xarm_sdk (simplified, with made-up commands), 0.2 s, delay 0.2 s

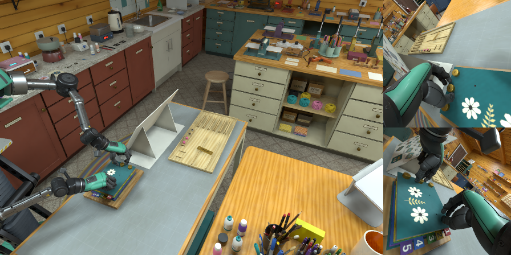R 519 77 82, 32 28 -91, 66 62 42, 2, tips 15 39 125, 23 56 126, 6 56 126, -10 40 66, -21 39 60. L 512 228 81, 1 1 -100, -85 -53 -1, 26, tips 15 -26 124, 24 -67 125, 6 -68 125, -10 -40 61, -21 -40 55. Base. Camera 988 -568 977, -12 78 -61, 99 17 1
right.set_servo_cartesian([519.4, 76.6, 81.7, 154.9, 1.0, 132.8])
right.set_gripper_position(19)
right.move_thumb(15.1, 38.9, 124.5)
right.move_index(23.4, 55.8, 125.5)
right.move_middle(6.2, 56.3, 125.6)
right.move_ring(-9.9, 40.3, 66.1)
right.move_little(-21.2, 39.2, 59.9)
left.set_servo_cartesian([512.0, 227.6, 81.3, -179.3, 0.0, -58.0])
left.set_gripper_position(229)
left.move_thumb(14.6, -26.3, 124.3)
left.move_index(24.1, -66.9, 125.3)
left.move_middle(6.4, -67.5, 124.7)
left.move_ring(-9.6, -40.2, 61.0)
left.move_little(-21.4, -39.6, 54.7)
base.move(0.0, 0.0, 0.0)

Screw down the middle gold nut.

right.set_servo_cartesian([519.0, 75.4, 73.5, 155.5, 1.0, 132.8])
right.set_gripper_position(141)
right.move_thumb(15.1, 24.9, 126.6)
right.move_index(23.4, 55.1, 125.5)
right.move_middle(6.2, 55.5, 125.5)
right.move_ring(-10.0, 40.6, 65.7)
right.move_little(-21.3, 39.3, 59.5)
left.set_servo_cartesian([511.6, 226.3, 82.0, -179.5, -0.1, -9.8])
left.set_gripper_position(119)
left.move_thumb(15.4, -31.5, 124.2)
left.move_index(23.6, -58.2, 125.5)
left.move_middle(6.3, -59.7, 125.2)
left.move_ring(-9.7, -40.2, 65.8)
left.move_little(-21.1, -38.9, 59.1)
base.move(-0.1, 0.0, 0.0)
